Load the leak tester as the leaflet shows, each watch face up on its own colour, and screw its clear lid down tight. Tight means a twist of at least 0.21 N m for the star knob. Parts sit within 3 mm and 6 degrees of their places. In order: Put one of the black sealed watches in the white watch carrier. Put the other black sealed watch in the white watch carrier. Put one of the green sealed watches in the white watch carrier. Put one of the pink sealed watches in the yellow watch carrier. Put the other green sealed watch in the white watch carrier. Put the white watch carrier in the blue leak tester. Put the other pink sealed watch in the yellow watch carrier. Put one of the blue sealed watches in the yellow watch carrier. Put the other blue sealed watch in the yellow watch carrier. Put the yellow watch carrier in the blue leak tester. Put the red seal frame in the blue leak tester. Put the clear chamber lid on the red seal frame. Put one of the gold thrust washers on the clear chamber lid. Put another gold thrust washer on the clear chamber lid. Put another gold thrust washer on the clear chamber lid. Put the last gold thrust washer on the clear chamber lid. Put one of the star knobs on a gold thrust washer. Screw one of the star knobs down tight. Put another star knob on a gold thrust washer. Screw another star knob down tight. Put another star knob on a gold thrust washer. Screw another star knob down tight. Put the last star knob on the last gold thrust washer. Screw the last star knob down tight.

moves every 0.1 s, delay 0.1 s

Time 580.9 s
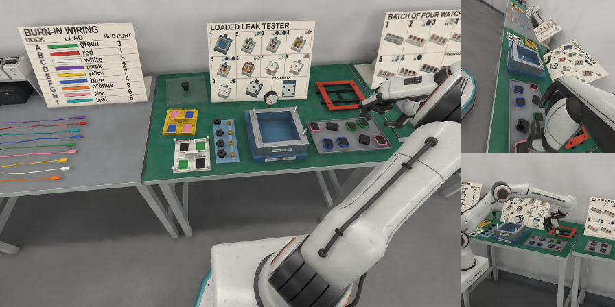C554 R630645388499600501410499544022t524537655i524597656m509562605r486557594l470555585e587558310 E494554

R500523499
R500514499
R500507499
hold
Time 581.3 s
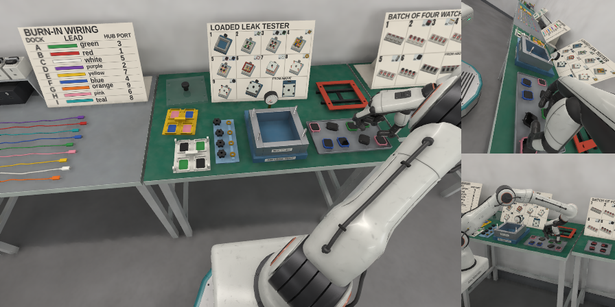C554 R631656388499600501408499540022t524537655i524597656m509562605r486557594l470555585e590562313 E494554

R499499499500500500500
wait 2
R499498499
hold
R499498499
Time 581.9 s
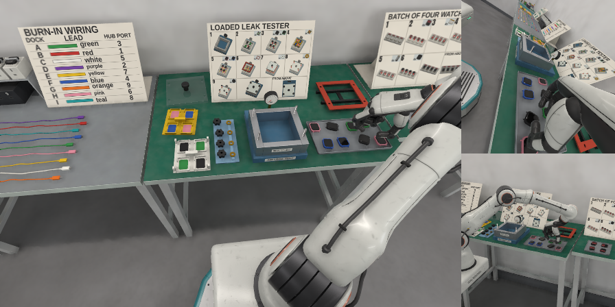C554 R631657388499600501409499540022t524537655i524597656m509562605r486557594l470555585e590563313 E494554

R499498498
hold
R499498499
hold
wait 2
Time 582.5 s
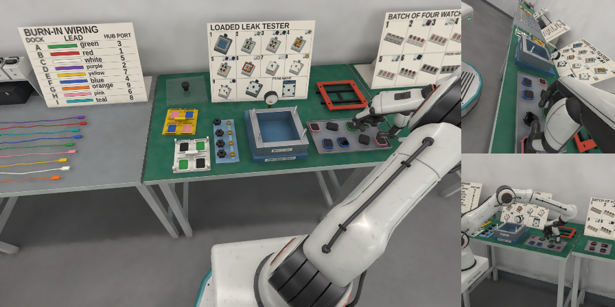C553 R631657388499600501409499540022t524537655i524597656m509562605r486557594l470555585e590562313 E494554

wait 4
R499500499
hold
hold
hold
R499505499
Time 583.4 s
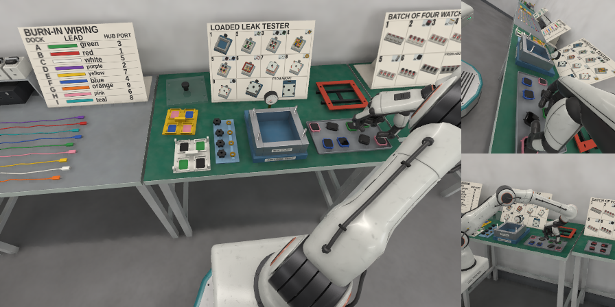C553 R631657388499600501409499540022t524537655i524597656m509562605r486557594l470555585e590562313 E494554

R498511500
R498515500500499500500
R498515500
R498514499
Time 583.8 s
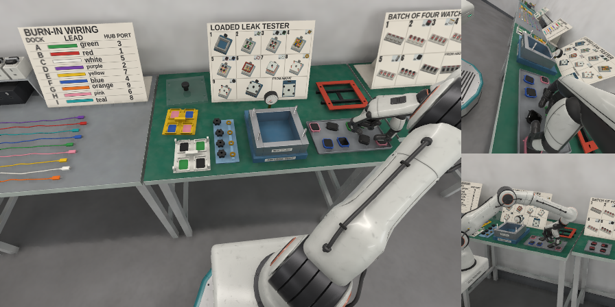C554 R630662388499600500408499540022t524537655i524597656m509562605r486557594l470555585e591564314 E494554

R499511499
R500506499
R499503499
R499501499
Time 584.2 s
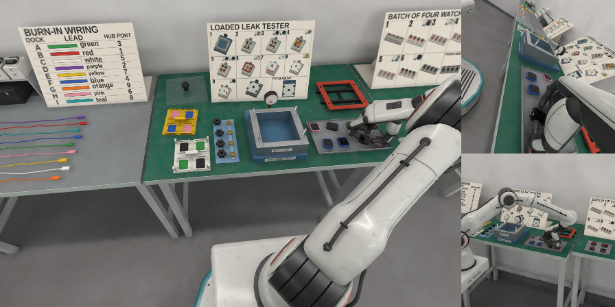C554 R630667388498600500408498540021t524537655i524597656m509562605r486557594l470555585e592566315 E494554

hold
hold
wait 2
Rt501505500i501495500
hold
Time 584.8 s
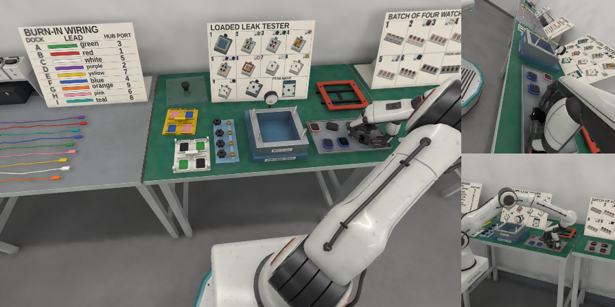C553 R630667388499600500408499540021t524537655i524597656m509562605r486557594l470555585e592566315 E494554

Ri500495500
Rt500498500i500499500
Rt499500499i500497499m500500499r500500498l500501499
Rt500504498i501494498m500499495r500500496l501500496
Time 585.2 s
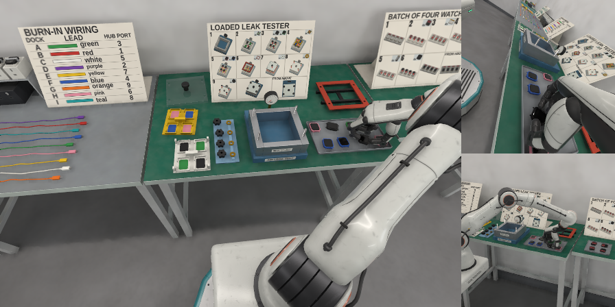C553 R630667388499600500408499540017t524539655i524593657m509562605r486557594l470555585e592566315 E494554

Rt500502499i500497499r500500496l501501496
Rt501504499i501496499m500500495r500500496l501501496
Rt501505498i501495498m500500496r499500496l500501497
Rt501506498i501494498m500500496r499500496l500500497
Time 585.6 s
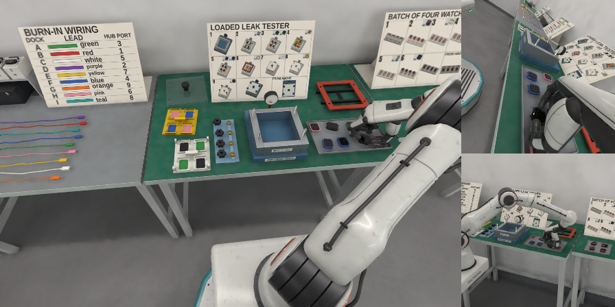C553 R630667388499600500408499540016t524539655i525592656m509561599r486557589l470556580e592566315 E494554

Rm500500496r500501496l500501497
hold
Rt500508497i501492497m500501496r500501497l500501497
R499495499r499501497l500501497
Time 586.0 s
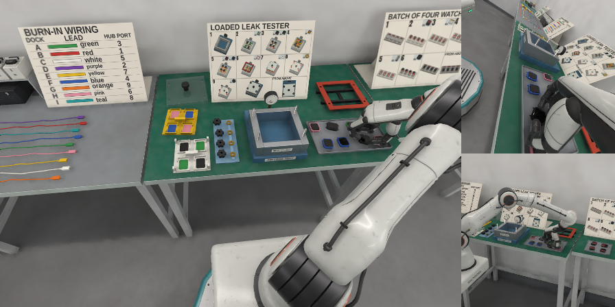C553 R630667388499600500408499540016t524539655i525592656m509561595r486558585l470558577e592566315 E494554

R498487499m500501497r499501497l500501497
R494477499500499499500m500501497r500501497l500501498
R488469499
R478465498500498500500m500501498r500502498
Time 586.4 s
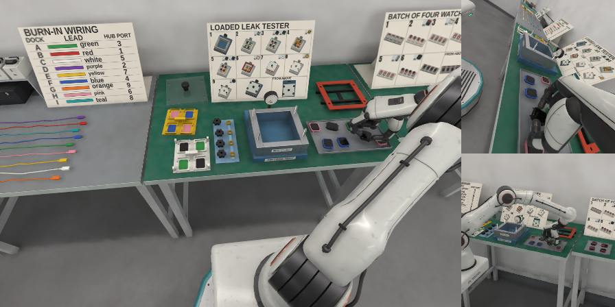C554 R628660388499600501408499539017t524539655i524592657m509563590r486559581l469559573e590563314 E494554

R466462498500496501500
R453463497499495501500
R444467497499495501500
R439473497499495501500
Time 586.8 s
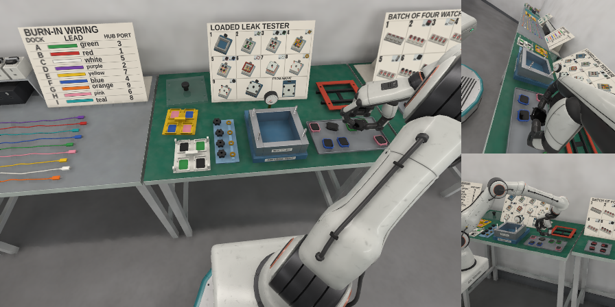C553 R612645387499600501406499534017t524539655i524592657m509564589r486560580l469559573e580552309 E494554

R436477496499494501500
R434482496499494501500
R433485496500495502500
R433488496500495502500
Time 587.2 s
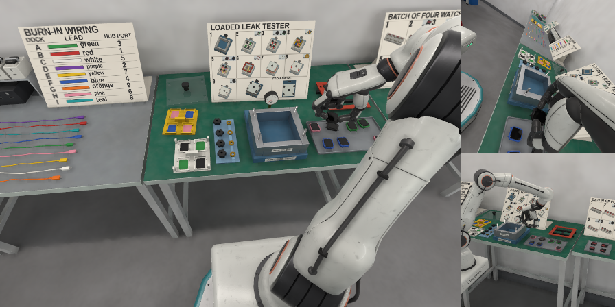C553 R585636386500600500403500526017t524539655i524592657m509564589r486560580l469559573e565541302 E494554

R434490496499495502500
R434493497499495502500
R432495497500495502500
R432497496500495501500
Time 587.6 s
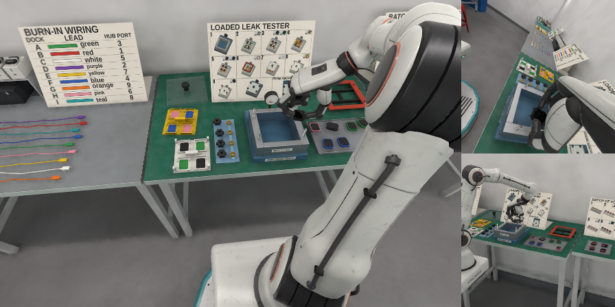C553 R556632385499600499402499519017t524539655i524592657m509564589r486560580l469559573e553535296 E494554

R432499496500495501500
R433501496500495502500
R433502496500495502500
R433504496501495502500
